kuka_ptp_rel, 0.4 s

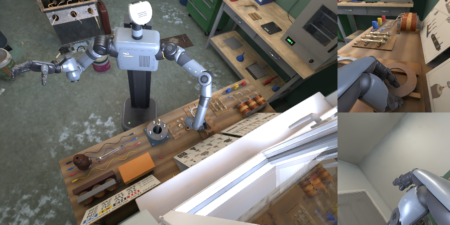R joints -7 42 23 139 -31 -55 130, 453 -461 630, 98 -8 17, -15 -89 43, 96, tips 17 -13 122, 29 106 123, 6 107 125, -18 107 121. L joints 66 67 -115 73 -113 71 16, 444 547 23, 36 44 -82, 83 -56 6, 7, tips 17 -29 124, 25 -60 126, 6 -44 71, -13 -40 63. Torso joints 743. Base. Camera 987 66 1344, -46 13 -88, 4 99 12

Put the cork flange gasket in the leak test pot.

L: PTP_REL {A1 0.74, A2 0.93, A3 -0.05, A4 1.19, A5 -0.10, A6 0.52, A7 -0.05}
L: GRIP(0.0)
L: SET_middle({middle_x 0.0, middle_y 0.0, middle_z -1.5})
L: SET_ring({ring_x 0.0, ring_y 0.0, ring_z -1.7})
